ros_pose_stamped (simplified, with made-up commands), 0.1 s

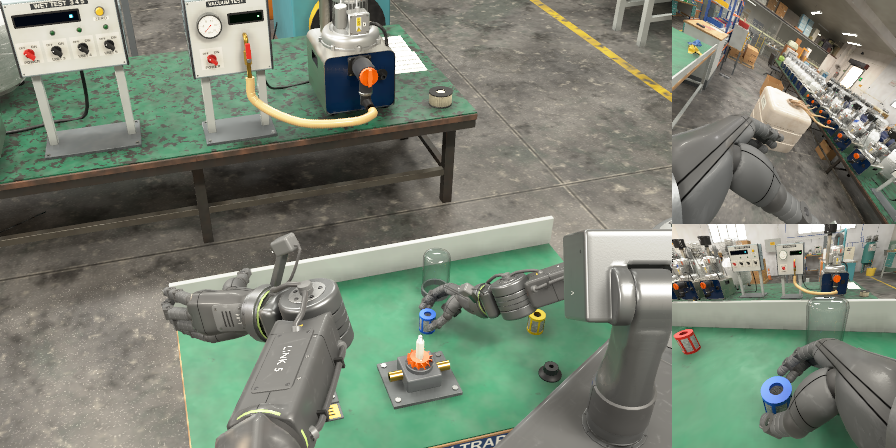R 559 -300 31, 42 55 -72, 79 -62 -1, 44, tips 13 13 104, 20 69 105, 5 70 105, -9 34 55, -18 33 50. L 505 210 446, 84 -42 -34, -42 -90 8, 81, tips 13 10 103, 18 -89 104, 3 -89 105, -11 -90 102, -24 -88 86. Base. Camera -161 595 1058, 61 -55 -57, -69 -72 -3
right_pose: {position: {x: 0.5588, y: -0.2996, z: 0.0313}, orientation: {x: -0.835, y: -0.404, z: -0.335, w: 0.166}}
right_gripper: {position: 0.0445}
right_thumb: {thumb_x: 0.0128, thumb_y: 0.0126, thumb_z: 0.1045}
right_index: {index_x: 0.0200, index_y: 0.0694, index_z: 0.1053}
right_middle: {middle_x: 0.0052, middle_y: 0.0699, middle_z: 0.1050}
right_ring: {ring_x: -0.0086, ring_y: 0.0340, ring_z: 0.0552}
right_little: {little_x: -0.0181, little_y: 0.0327, little_z: 0.0497}
left_pose: {position: {x: 0.5049, y: 0.2096, z: 0.4459}, orientation: {x: 0.805, y: -0.157, z: 0.552, w: 0.155}}
left_gripper: {position: 0.0806}
left_thumb: {thumb_x: 0.0127, thumb_y: 0.0103, thumb_z: 0.1033}
left_index: {index_x: 0.0178, index_y: -0.0890, index_z: 0.1043}
left_middle: {middle_x: 0.0033, middle_y: -0.0895, middle_z: 0.1053}
left_ring: {ring_x: -0.0106, ring_y: -0.0901, ring_z: 0.1021}
left_little: {little_x: -0.0236, little_y: -0.0879, little_z: 0.0857}
base: {forward: 0.0000, left: 0.0000, turn_left: 0.000}

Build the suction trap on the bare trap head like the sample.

right_pose: {position: {x: 0.5589, y: -0.2995, z: 0.0314}, orientation: {x: -0.835, y: -0.404, z: -0.335, w: 0.166}}
right_gripper: {position: 0.0481}
right_thumb: {thumb_x: 0.0128, thumb_y: 0.0086, thumb_z: 0.1047}
right_index: {index_x: 0.0200, index_y: 0.0693, index_z: 0.1056}
right_middle: {middle_x: 0.0052, middle_y: 0.0697, middle_z: 0.1053}
right_ring: {ring_x: -0.0083, ring_y: 0.0340, ring_z: 0.0562}
right_little: {little_x: -0.0180, little_y: 0.0327, little_z: 0.0494}
left_pose: {position: {x: 0.5051, y: 0.2097, z: 0.4458}, orientation: {x: 0.804, y: -0.156, z: 0.552, w: 0.155}}
base: {forward: 0.0000, left: -0.0001, turn_left: 0.000}
